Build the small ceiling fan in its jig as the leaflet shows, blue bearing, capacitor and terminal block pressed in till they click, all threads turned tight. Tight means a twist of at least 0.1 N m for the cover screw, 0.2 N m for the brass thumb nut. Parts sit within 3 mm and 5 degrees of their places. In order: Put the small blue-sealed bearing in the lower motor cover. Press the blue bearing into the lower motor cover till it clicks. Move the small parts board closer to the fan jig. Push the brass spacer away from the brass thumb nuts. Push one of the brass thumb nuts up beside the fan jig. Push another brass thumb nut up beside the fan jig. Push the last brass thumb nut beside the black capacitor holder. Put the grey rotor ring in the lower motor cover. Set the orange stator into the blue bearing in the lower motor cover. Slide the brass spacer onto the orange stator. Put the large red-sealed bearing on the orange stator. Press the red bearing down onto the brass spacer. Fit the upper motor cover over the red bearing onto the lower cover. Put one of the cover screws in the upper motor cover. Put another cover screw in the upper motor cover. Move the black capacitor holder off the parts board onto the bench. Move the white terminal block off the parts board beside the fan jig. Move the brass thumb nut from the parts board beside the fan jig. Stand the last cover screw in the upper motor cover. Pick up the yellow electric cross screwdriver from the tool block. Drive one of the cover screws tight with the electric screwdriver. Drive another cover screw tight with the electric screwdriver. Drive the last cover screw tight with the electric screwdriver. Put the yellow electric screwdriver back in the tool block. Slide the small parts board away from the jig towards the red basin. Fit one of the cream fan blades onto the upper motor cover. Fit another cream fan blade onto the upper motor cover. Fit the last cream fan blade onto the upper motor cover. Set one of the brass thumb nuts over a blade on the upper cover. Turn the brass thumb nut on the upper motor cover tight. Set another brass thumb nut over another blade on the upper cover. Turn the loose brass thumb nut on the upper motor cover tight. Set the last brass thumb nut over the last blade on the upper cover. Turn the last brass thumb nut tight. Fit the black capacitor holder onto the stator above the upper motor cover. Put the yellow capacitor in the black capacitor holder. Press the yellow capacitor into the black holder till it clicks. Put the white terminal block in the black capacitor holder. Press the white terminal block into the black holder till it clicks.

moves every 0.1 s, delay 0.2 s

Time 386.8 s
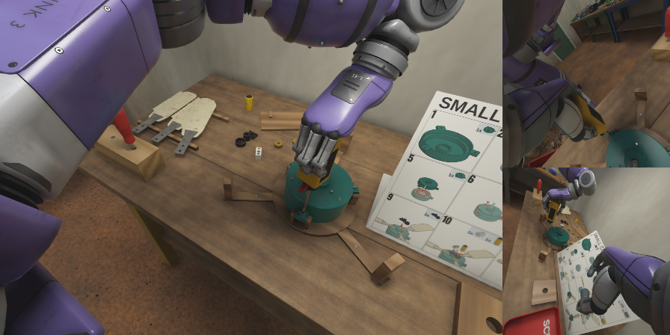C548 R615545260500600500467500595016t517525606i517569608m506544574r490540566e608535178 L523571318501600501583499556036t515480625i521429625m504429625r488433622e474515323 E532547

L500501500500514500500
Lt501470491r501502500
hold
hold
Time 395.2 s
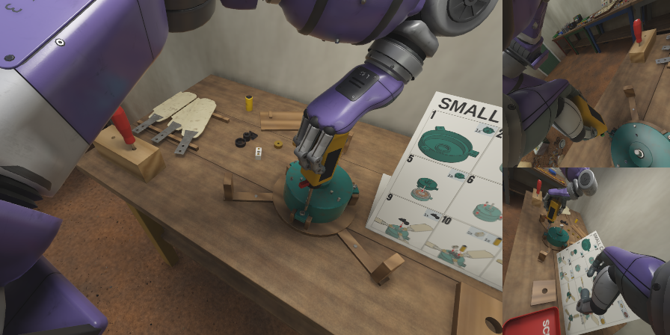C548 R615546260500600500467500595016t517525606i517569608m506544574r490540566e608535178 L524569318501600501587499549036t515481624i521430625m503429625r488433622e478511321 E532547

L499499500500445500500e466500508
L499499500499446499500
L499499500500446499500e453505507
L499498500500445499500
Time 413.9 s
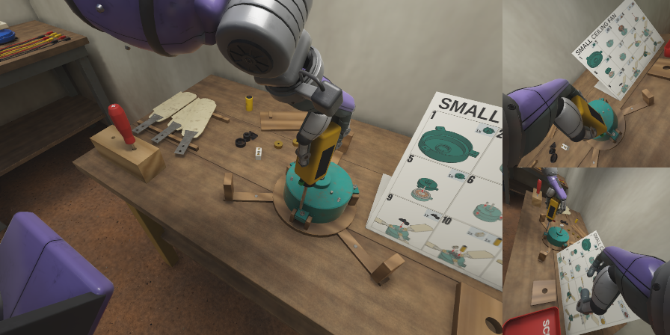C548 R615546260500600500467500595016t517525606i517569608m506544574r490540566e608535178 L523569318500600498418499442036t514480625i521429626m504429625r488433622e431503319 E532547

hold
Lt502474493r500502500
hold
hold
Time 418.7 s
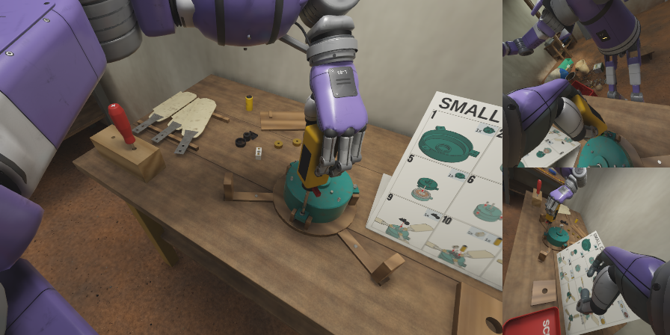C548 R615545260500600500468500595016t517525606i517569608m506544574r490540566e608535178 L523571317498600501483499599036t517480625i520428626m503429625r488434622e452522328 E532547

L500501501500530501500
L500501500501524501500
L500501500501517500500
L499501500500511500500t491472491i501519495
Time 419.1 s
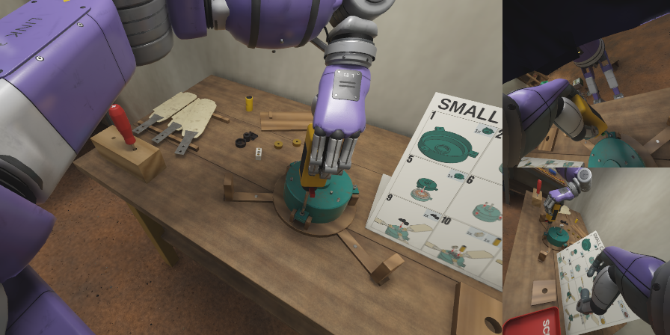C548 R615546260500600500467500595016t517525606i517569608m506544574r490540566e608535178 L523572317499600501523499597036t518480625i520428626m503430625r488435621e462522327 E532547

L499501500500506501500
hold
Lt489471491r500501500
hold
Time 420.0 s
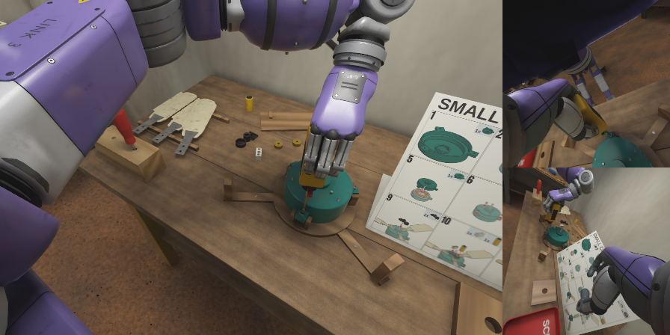C548 R615546260500600500467500595016t517525606i517569608m506544574r490540566e608535178 L523572318499600502540499592036t519480625i520428626m503430625r488436621e467522326 E532547

L500501500500519500500e512486496
L500501500500512500500
L500501500501507500500
hold
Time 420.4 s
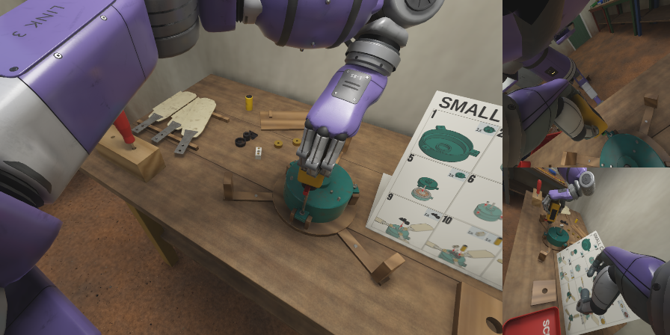C548 R615545260500600500468500595016t517525606i517569608m506544574r490540566e608535178 L523571318499600502564499577036t519479625i520428626m503430625r488436621e471518325 E532547

hold
L500501500500499500500
L500501500500494500500
L500501500500489500500e494499502
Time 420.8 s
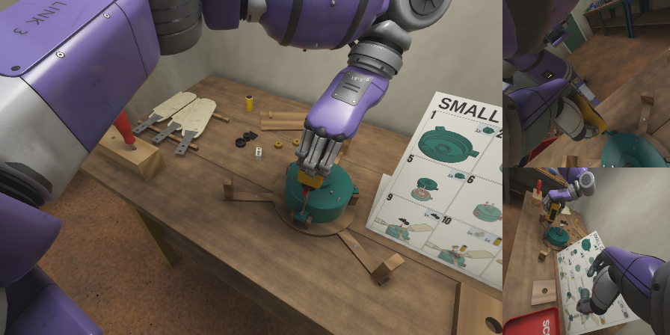C548 R615546260500600500467500595016t517525606i517569608m506544574r490540566e608535178 L523572318499600502567499575036t519479625i520428626m503430625r488436621e472518324 E532547

L500500500501485500500
L500500499501484500500
L501500499500484500500m501510497r501504499
L501500500500487500500i500516496
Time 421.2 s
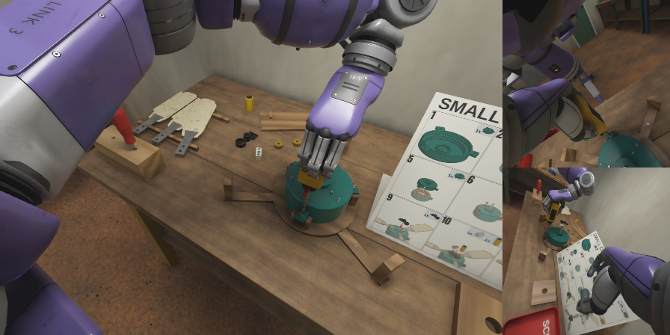C548 R615546260500600500468500595016t517525606i517569608m506544574r490540566e608535178 L523572318499600502554499584036t514480624i521429626m503429625r487434622e470518325 E532547

L500499500501490500500t497471491m501510497e493498502
L500494500501495500500t500471492i500514496
L500488500t502471493i499513497
L500476500500500499500t503472493i499512497m500509497r501506498e498486497
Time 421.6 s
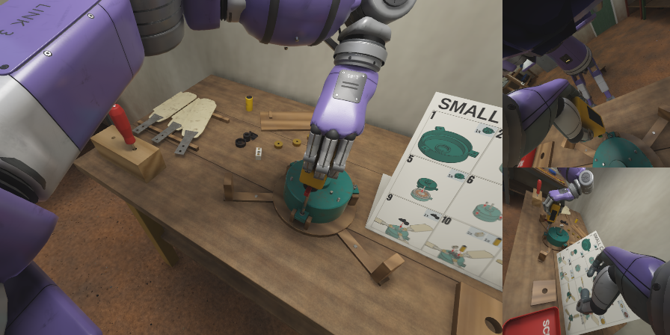C548 R615546260500600500467500595016t517525606i517569608m506544574r490540566e608535178 L523572317498600502536499593036t507481624i522431625m504429625r487431622e466519326 E532547

L500470500500498499500t505473493i499511497
L500474502501491500500t506474494i499510497
L500484505501482500500t506474494r501504499
L500492508500473500500t506471493i499511497e481496501
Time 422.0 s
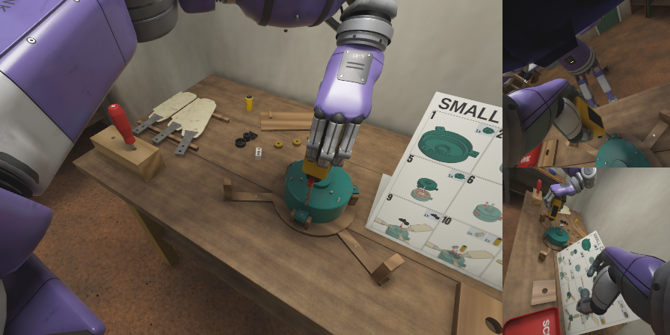C548 R615546260500600500467500595016t517525606i517569608m506544574r490540566e608535178 L523564317499600502534499594036t507481624i522432625m505429625r488432622e465514325 E532547

L500496508500469499500t506470492i499513496e477498502
L500499508500467499500t506468491i499514496m499510497e473498501
L501498509500465499500t506468491e472497500
L500499509500464500500i499515496e470498499
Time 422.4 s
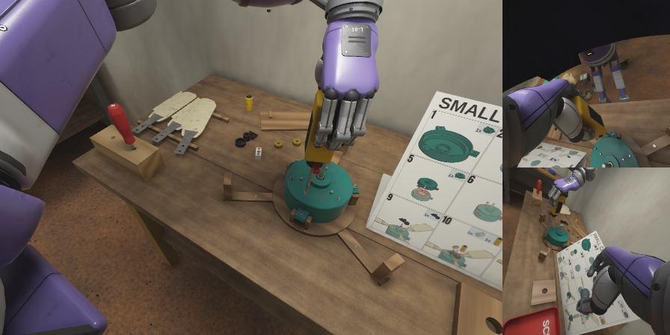C548 R615545260500600500467500595016t517525606i517569608m506544574r490540566e608535178 L523560320498600502500498600037t511481624i522431625m505429625r488432622e459512325 E532547

L500498509500465500500r500504499e471498498
L500498509500465499500e471495496
L500499509500464499500t504470492e472495495
L500498509500464499500e473495494
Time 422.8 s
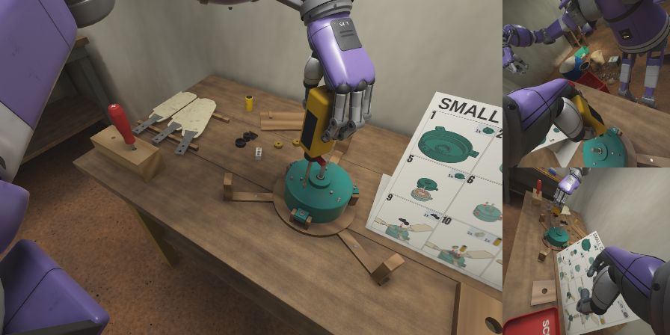C548 R615546260500600500467500595016t517525606i517569608m506544574r490540566e608535178 L524560324497600501452498588036t514481624i521430626m504429625r488433622e447511325 E532547

L500498509500465500500e475492492
L500498509500465500500t502471492m501509498
L500498508500465500500e481495493
L500498508500465499500t502473493i500515496m500508498e483498494
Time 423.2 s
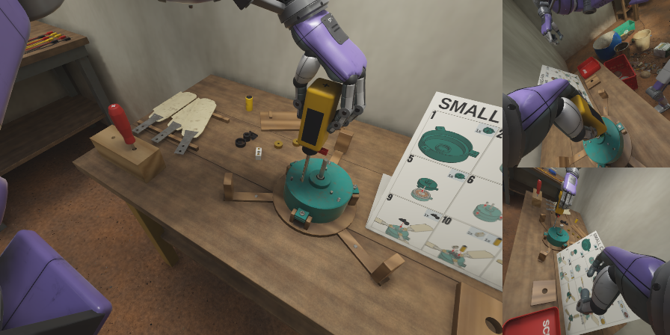C548 R615546260500600500467500595016t517525606i517569608m506544574r490540566e608535178 L524559328498600500415498552036t515481625i521429626m504429625r488433622e436509323 E532547

L501498509500465499500e486502496
L500498509500464500500t502474493i499514496e490501497
L500499509500464500500t502475494e495500498
L501498509501464500500r501502499e499498499
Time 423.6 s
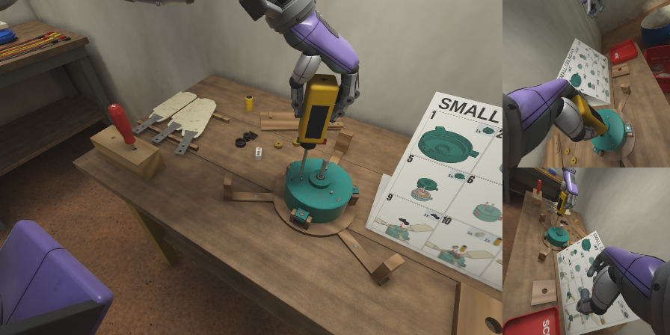C548 R615546260500600500467500595016t517525606i517569608m506544574r490540566e608535178 L524559331499600499400499505036t515481625i522429626m504429626r488433622e428508320 E532547

L501499508500464500500e504499501
L501498508500464499500t502474493e509494501
L500498509500465499500t502473492
L500497509501465500500t502472492i500515496e518493503
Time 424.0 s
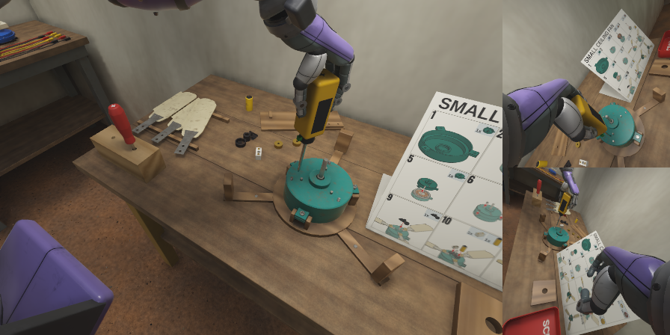C548 R615546260500600500467500595016t517525606i517569608m506544574r490540566e608535178 L524559335499600498411499454037t515481625i521429626m504429626r488433621e428507320 E532547

L501498509500465500500t502470491i500517495m501509497
L501498509500464500500t502469491i500518495m501510497
L501499509500464500500
L501499508500464500500t501470491
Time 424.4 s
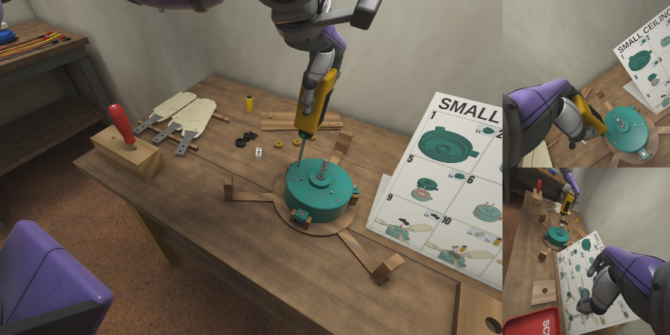C548 R615546260500600500468500595016t517525606i517569608m506544574r490540566e608535178 L524558339501600498444499417036t516480624i521429626m504429626r488433621e434505321 E532547

L500499508500464500500t501471492i499517496m500509497e533489499
L500498508500465500500e533490498
L500498508501465500500t501472492i499516496r500502500e533493498
L501498509500464500500t501473493i499515496e534496498
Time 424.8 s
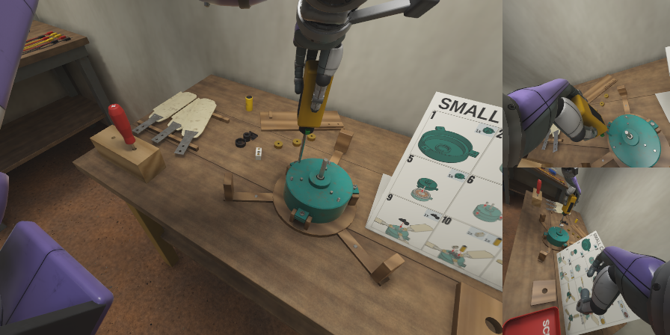C548 R615546260500600500468500595016t517525606i517569608m506544574r490540566e608535178 L525558342502600499493499400036t516480625i522429626m504429626r488433621e447501321 E532547

L501499509500465500500t501475493m500508497e534494495
L501499508500465500500t502475494i499514496e533496494
L500498508501465500500t502476494e532502496
L500498508500465500500t502475494e530506497
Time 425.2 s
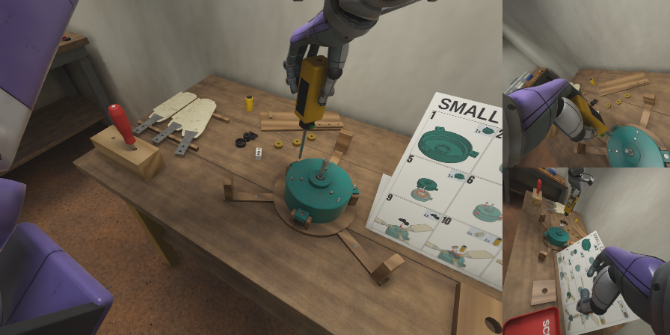C548 R615546260500600500468500595016t517525606i517569608m506544574r490540566e608535178 L525558346502600500543499410036t515480625i521429626m504429626r488433622e460499320 E532547

L500498509500465500500t502473492i499515496r500503499e530505495
L500499509500465500500t502471492i499516496m500509497e533502492
L501499509500465500500t502470491i499517495e531506492
L501498508501468500500t502467490i500519495m500510497
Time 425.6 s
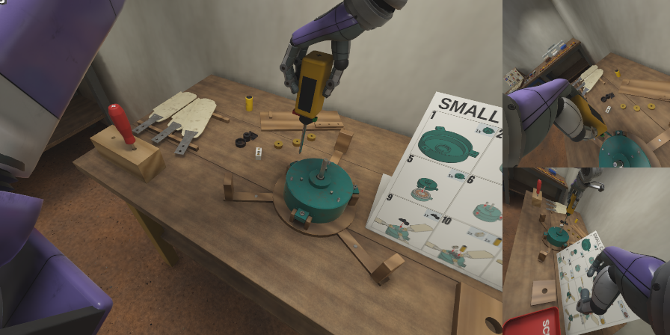C548 R615546260500600500468500595016t517525606i517569608m506544574r490540566e608535178 L525558350502600501582499442037t516480625i521429626m504429625r488433622e473500318 E532547

L500500507501472500500
L500509506500477500500e520515497
L500518505500483500500t502469491i499518495e515516499
L500522503501491500500t501471492i499517495e507514502
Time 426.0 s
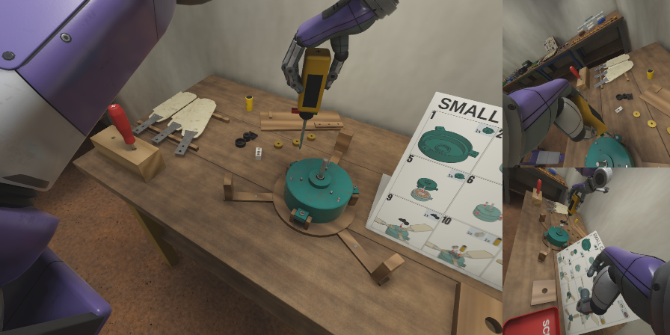C548 R615546260500600500467500595016t517525606i517569608m506544574r490540566e608535178 L525558353501600502599499486036t516480625i522429626m504429625r488434622e484504315 E532547

L500521501t501472492m500509497e502510503
L499513500500500500500t501473493i499516496
Li499515496
hold
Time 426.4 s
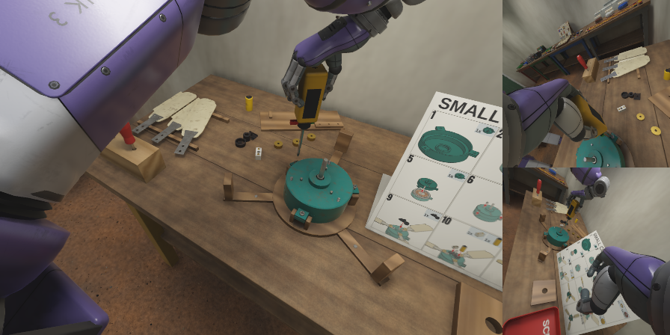C548 R615546260500600500468500595016t517525606i517569608m506544574r490540566e608535178 L526566354501600503600499502036t516480625i521429626m504429625r488434622e488510315 E532547

hold
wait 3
L500504499501500500500
L501510499
L501511499501500500500
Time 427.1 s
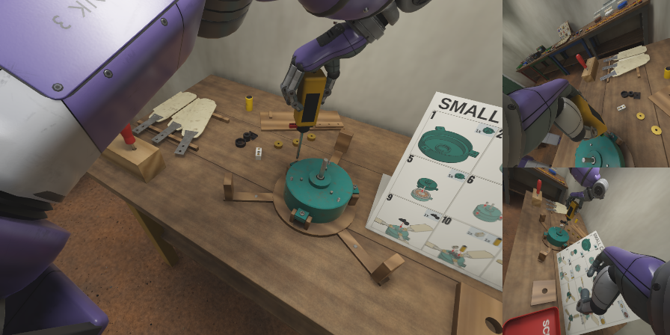C548 R615546260500600500467500595016t517525606i517569608m506544574r490540566e608535178 L525567355501600502600499502036t516480625i521429626m504429625r488434622e488510316 E532547

L500507500501502500500
L500504500501513500500
L501505500500526500500
L502505500499540500500t501471492i500516496e478482504
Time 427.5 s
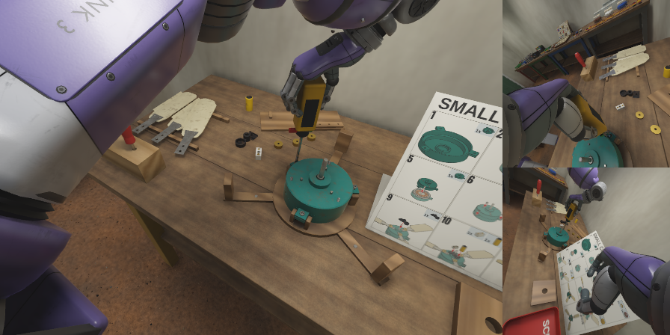C548 R615546260500600500467500595016t517525606i517569608m506544574r490540566e608535178 L526571354501600504600499501036t516481625i521429626m504429625r488434621e488511316 E532547

L503505501499549500500e471479504
L502505500500554500500t501470491i499517495e464480505
L502505499500556500500e457490509
L502505498499554500500e453501511
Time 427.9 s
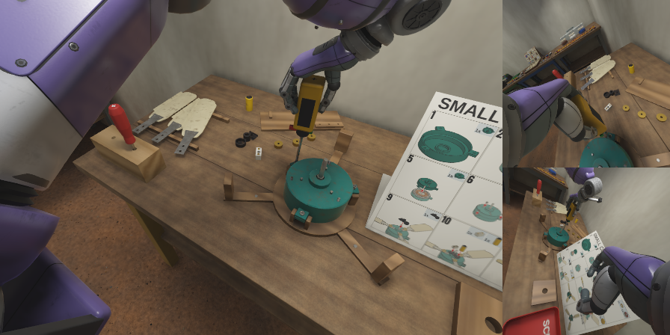C548 R615546260500600500467500595016t517525606i517569608m506544574r490540566e608535178 L526571355502600503588499453036t516481625i521429626m504429625r488434621e479504318 E532547

L502505498499554500500t501469491e451503509
L502505497499554500500t501468490i500518495m501509497e448511509
L501505497500555500500e447518508
L500505497500555500500e447521505
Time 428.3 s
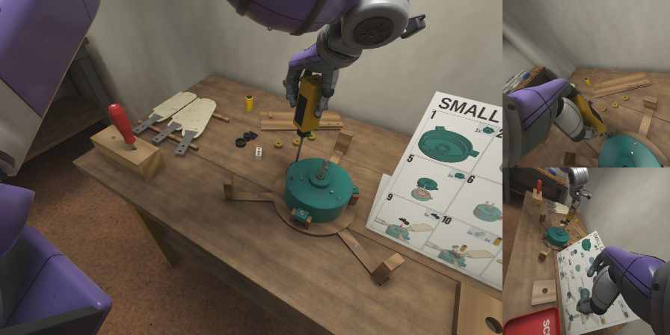C548 R615546260500600500467500595016t517525606i517569608m506544574r490540566e608535178 L527571354504600501529500404036t516480625i520429625m504429625r488434621e461501321 E532547

L499505497499555500500e454518501
L498505497499552500500e464516499
L498505498500548500500e474515499
L498505499500545500500e483517501
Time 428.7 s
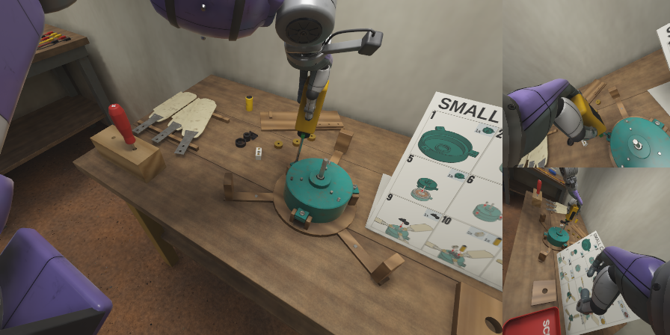C548 R615546260500600500467500595016t517525606i517569608m506544574r490540566e608535178 L528571353503600498454500411036t516480624i521429625m504429625r488434621e441508324 E532547

L498505499499544500500
L498505499499543500500e496530506
Re500500500 L498505499499545500500e506540509
L497505500499548500500e518539510
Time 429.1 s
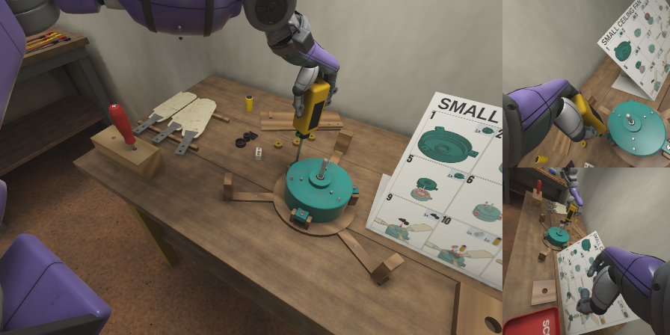C548 R615546260500600500468500595016t517525606i517569608m506544574r490540566e608535178 L527571352501600497409499458036t516480624i521429625m504429625r488434621e433514324 E532547

L497505500499551500500e530526509
L497505499499553500500e540515507
L498505500499555500500t501467490i499519495m500510498e552509505
L498505500499555500500e560505502
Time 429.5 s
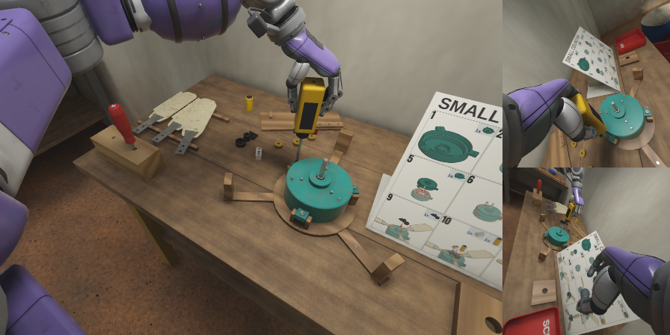C548 R615546260500600500468500595016t517525606i517569608m506544574r490540566e608535178 L526571352498600497403499522036t516480624i521429625m504429625r488434621e440527327 E532547

L498505500499548500500e557499497
L499505500500539500500t501468490e549497494
L499505500500524501500t500470491i500518495
Lm500509497
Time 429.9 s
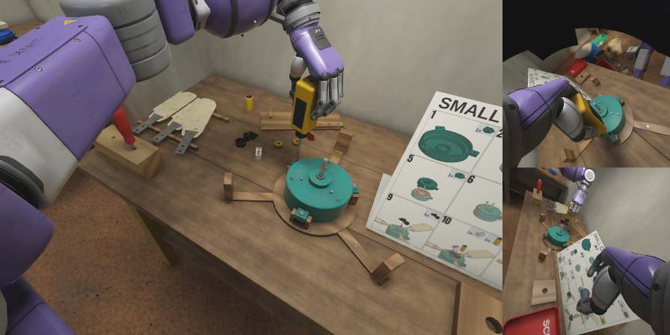C548 R615546260500600500468500595016t517525606i517569608m506544574r490540566e608535178 L525571352498600498444500583036t516480624i521429626m504429625r488434621e461528328 E532547

Lt500471492
Lt500472492i499517495
L500504501
L500501501
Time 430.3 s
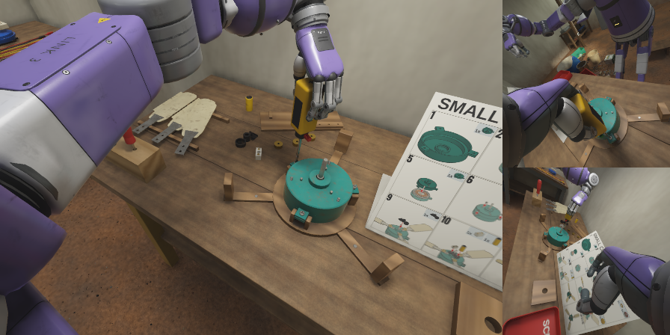C548 R615546260500600500467500595016t517525606i517569608m506544574r490540566e608535178 L525571352497600500462499592036t515480624i521429626m504429625r488434622e470528326 E532547

L500496500t501470491
L501494499499490500500
L501493499500477499500
L500496499500462500500e451500506
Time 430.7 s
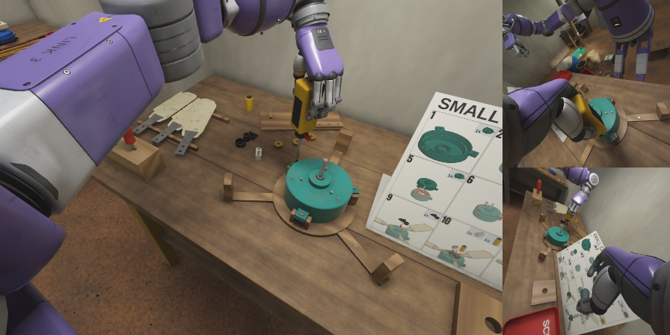C548 R615546260500600500467500595016t517525606i517569608m506544574r490540566e608535177 L525571352496600499462499592036t515480624i521429626m504429625r488434622e470527326 E532547

L501498499500451500500e440497502
L502498499500446499500t501469491i500518495m500510497r501503499
L503498500500445499500
L503499500500446499500e457487492
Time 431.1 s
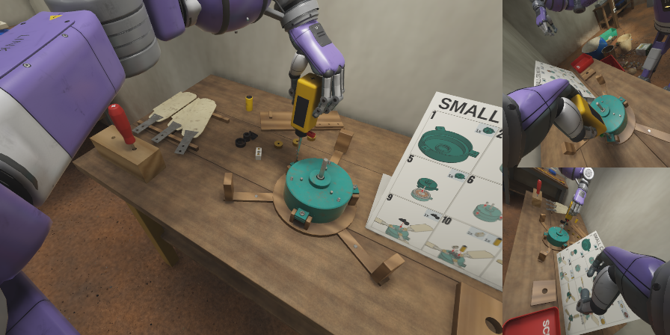C548 R615546260500600500467500595016t517525606i517569608m506544574r490540566e608535177 L525570352496600498423498563036t515480624i521429625m504429625r488433622e452527328 E532547

L503498500500448498500
L502498500500451498500t501471492
L502498501500453499500
L502498502500453499500i499517496m500509498r501502499
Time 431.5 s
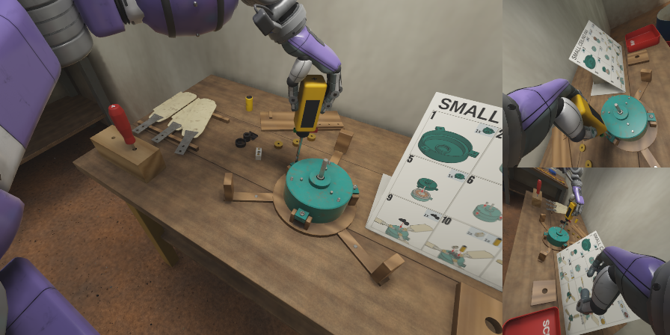C548 R615546260500600500467500595016t517525606i517569608m506544574r490540566e608535177 L527569352499600497400499493036t515480624i521429626m504429625r488433622e435522326 E532547

L502498502500451500500
L501499502500450500500
L501499502501448500500t501473493i499516496r500502500
L501499503501445500500t501475494i500515496
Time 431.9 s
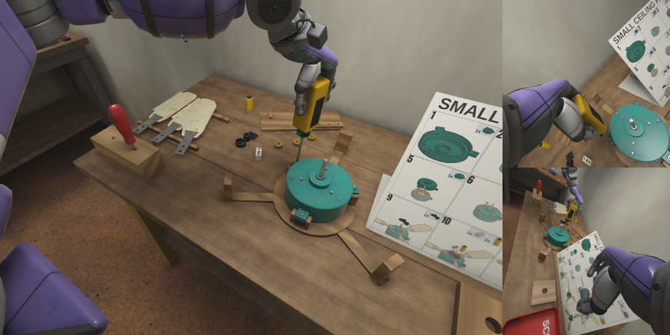C548 R615546260500600500467500595016t517525606i517569608m506544574r490540566e608535178 L527569352502600497427499431036t515480624i521429626m503429626r488433622e434516325 E532547

L500498503500444500500t501476494m501508497
L499498502500445500500t501477494i500514496e549492500
L499499501500452500500e545491497
L499499501500461501500t502473493i499515496r501503499
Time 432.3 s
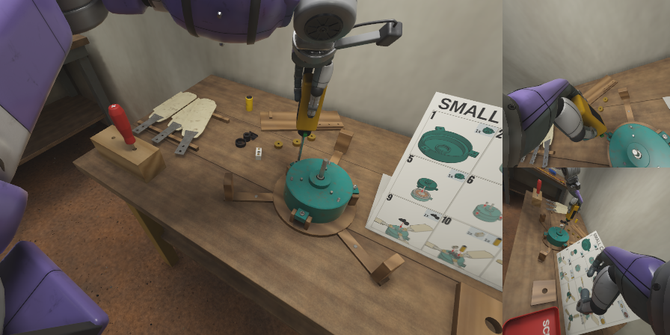C548 R615546260500600500468500595016t517525606i517569608m506544574r490540566e608535178 L527569353504600499494499400037t515481625i521429626m504429626r488433622e448513326 E532547

L499499500500477501500t502468491i499517495m500510497
Lt503466490i499519495r500504499
Lr500503499
Lt503468490
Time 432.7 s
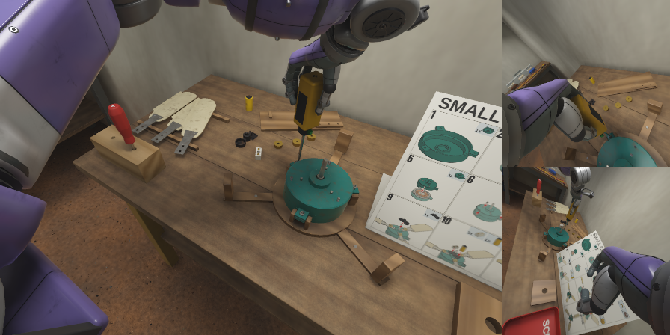C548 R615546260500600500468500595016t517525606i517569608m506544574r490540566e608535178 L527569354504600502548500412036t515480624i521429626m504429625r488433622e463511324 E532547

L500499500t502470491i499518495
Lt502472492i499517495m500509497
Lt501473492
Lt501474493i499516496
hold
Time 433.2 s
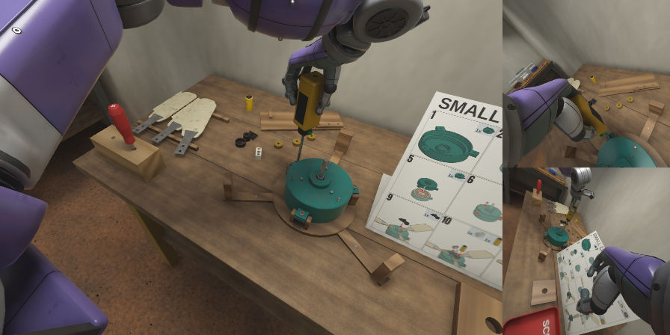C548 R615546260500600500467500595016t517525606i517569608m506544574r490540566e608535178 L527569354504600502548500412036t515480625i521429626m504429625r488433622e463511324 E532547

hold
L498500500500499500500
L496501500500499499500
L497503500
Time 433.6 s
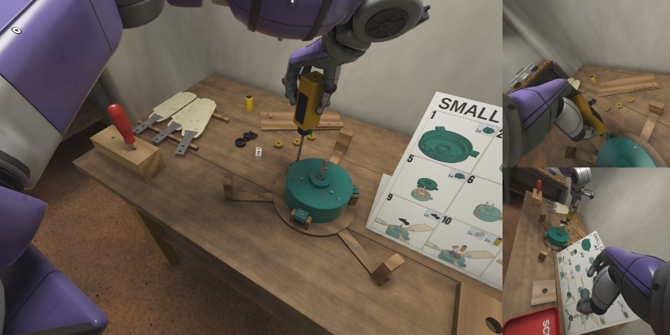C548 R615546260500600500467500595016t517525606i517569608m506544574r490540566e608535178 L527569354504600502548500412036t515480625i520429626m504429625r488433622e463511324 E532547

L499504500500502500500
L500504500500513500500
L500502500500527500500e476500502
L499501499500541500500
